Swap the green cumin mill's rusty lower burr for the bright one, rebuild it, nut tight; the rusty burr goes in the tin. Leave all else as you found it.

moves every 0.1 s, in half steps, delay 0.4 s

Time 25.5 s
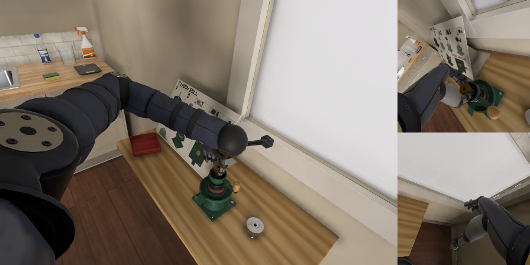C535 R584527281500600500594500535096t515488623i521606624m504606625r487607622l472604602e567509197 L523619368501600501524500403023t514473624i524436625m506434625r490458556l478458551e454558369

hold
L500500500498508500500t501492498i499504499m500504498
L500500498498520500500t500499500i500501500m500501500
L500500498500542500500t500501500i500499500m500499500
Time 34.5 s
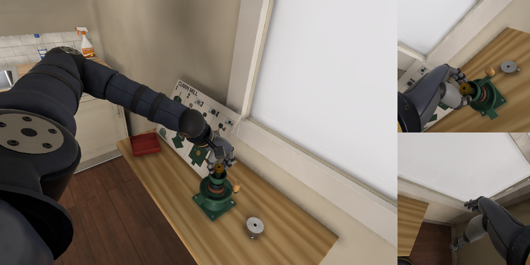C535 R583527280500600500594500535096t515488623i521606624m504606625r487607622l472604602e567510197 L523619368499600500410499457035t515478624i524428625m506429625r490459560l478460554e426541366

L500500500500560498500r500500502l500500502
L500500498500566500500
L500498498500568500500r500499501l500500501
L502498498500574500500
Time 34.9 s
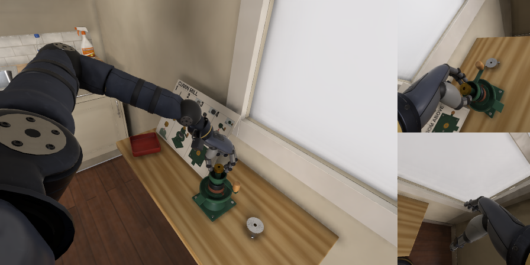C535 R583527280500600500594500535096t515488623i521606624m504606625r487607622l472604602e567510197 L523619369499600500400499501035t515478624i524428625m506428625r490461564l479461558e426541366

L502500500500590500500
L502500500500604500500e576534514
L500500500500610500500
L502498500500612500500
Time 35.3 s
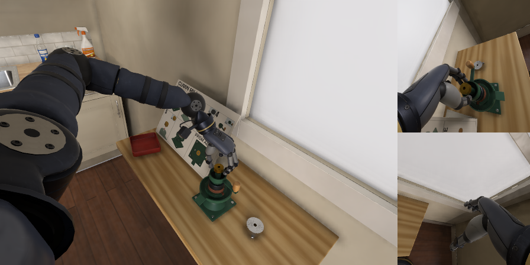C535 R583527281500600500594500535096t515488623i521606624m504606625r487607622l472604602e567510197 L523619368500600500412499548035t515478624i524428625m506428625r490460566l478461559e432545368

L500502498500612502500
L500500500502610502500
L500500500502610502500e582510491
L498500500502610502500
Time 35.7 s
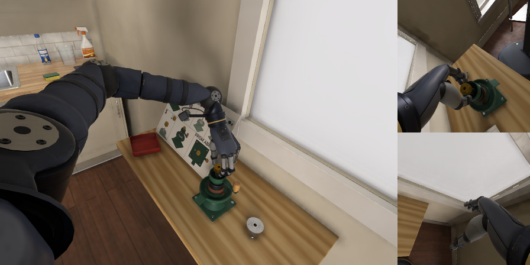C535 R583527281500600500594500535096t515488623i521606624m504606625r487607622l472604602e567510197 L523619368501600500471500596035t515478624i524428625m506428625r490460566l478461559e450553370

L498500500502610502500
L500500500502598502500e539494493
L500500502504556501500
hold
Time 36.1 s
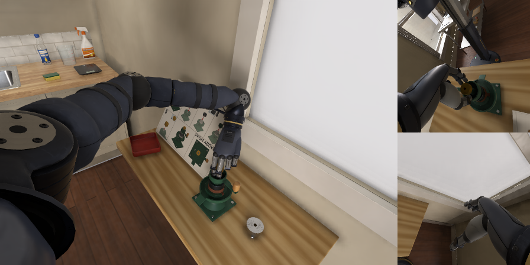C535 R583527281500600500594500535096t515488623i521606624m504606625r487607622l472604602e567510197 L523619368501600499551500586035t515478624i524428625m506428625r490460566l478461559e467556368

L498502500502502502500
hold
Lt500496500i500504500m500505500
L500500500500500500500
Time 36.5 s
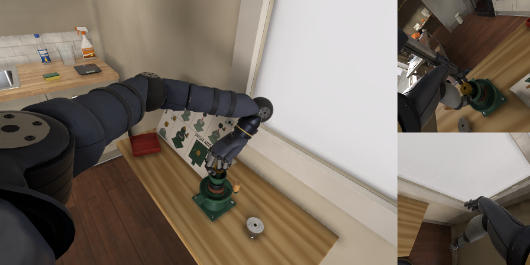C535 R584527280500600500594500535096t515488623i521606624m504606625r487607622l472604602e567509197 L523619368500600500589500546035t515478624i524428625m506428625r490460566l478461559e472555367

Lt500496500i500504500m500505500
Lt500496500i500504500m500505500
Lt500501500i500504500m500505500
Li500505500m500500499
